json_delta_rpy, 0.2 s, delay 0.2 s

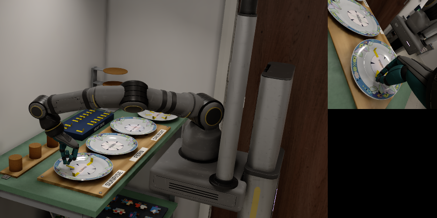R 480 184 37, 13 5 -99, -91 -38 -14, 0, tips 13 35 105, 14 45 106, 5 37 59. Base. Camera -238 1326 731, 30 -89 -34, -94 -34 8

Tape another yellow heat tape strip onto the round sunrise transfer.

{"arm": {"position": {"x": 0.4, "y": -0.1, "z": -0.4}}}
